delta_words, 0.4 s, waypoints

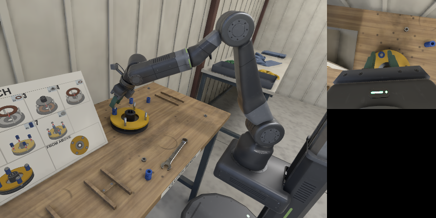R -165 435 774, -42 89 17, 38 0 93, 35. Base. Camera 536, 7 49 87, 99 -13 0

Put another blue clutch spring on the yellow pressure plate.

R right 30 up 15 away 51 tipaway 0 open 7 B500500500
